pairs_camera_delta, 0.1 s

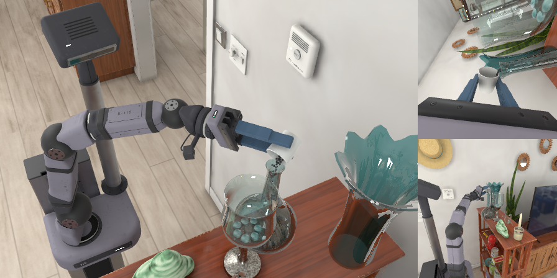R 163 16 878, 88 28 -38, 25 41 88, 48. Camera 943, 1 -69 -72

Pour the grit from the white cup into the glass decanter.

position x=-1 y=+0 z=-1 rotation rx=+1.5 ry=+1.1 rz=-1.0 grip=-13
